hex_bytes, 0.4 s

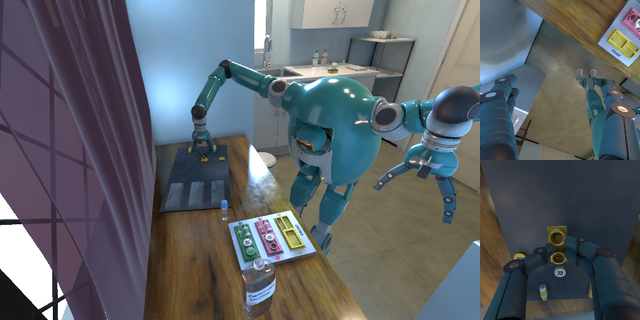R -204 610 1041, -2 100 -1, -99 -2 -10, 12, tips 0 -16 146, 12 14 146, -12 14 147. L 411 386 430, 0 100 0, -68 0 73, 126, tips 0 75 145, 12 -74 147, -12 -74 147. Base. Camera 689, -1 53 85, 100 2 0

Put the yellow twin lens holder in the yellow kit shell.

CAC53C7997C080A7B2FFF800800800800800800800800800800800800800800800000800800800800800800800800800800800800
